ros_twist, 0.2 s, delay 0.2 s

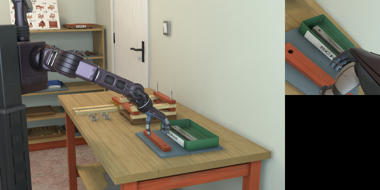R 190 -617 54, 0 0 -100, 82 -57 0, 46, tips 13 10 105, 18 68 106, 3 69 105, -11 69 102, -23 71 92. Base. Camera -1029 -1426 544, 79 57 -23, 58 -81 -1

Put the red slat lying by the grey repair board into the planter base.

twist: {linear: {x: 0.001, y: -0.002, z: -0.053}, angular: {x: 0.00, y: 0.00, z: 0.00}}
gripper: {position: 0.040}
thumb: {thumb_x: 0.000, thumb_y: 0.031, thumb_z: 0.000}
index: {index_x: 0.000, index_y: -0.031, index_z: 0.000}
middle: {middle_x: 0.000, middle_y: -0.031, middle_z: 0.000}
ring: {ring_x: 0.000, ring_y: -0.031, ring_z: 0.000}
little: {little_x: 0.000, little_y: -0.025, little_z: 0.000}
cmd_vel: {linear: {x: 0.000, y: 0.000}, angular: {z: 0.00}}
